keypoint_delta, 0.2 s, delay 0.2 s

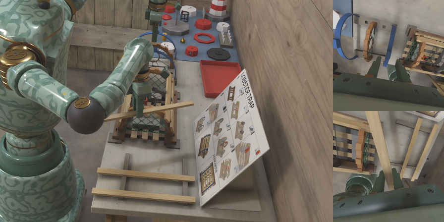R -20 773 1010, 4 99 -10, 40 -11 -91, 21. L 20 735 1483, 0 100 0, -3 0 -100, 40. Base. Camera 956, 6 60 80, 100 -9 0

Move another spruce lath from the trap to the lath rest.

R506562467505498497478506532 L500500500500500500500500500
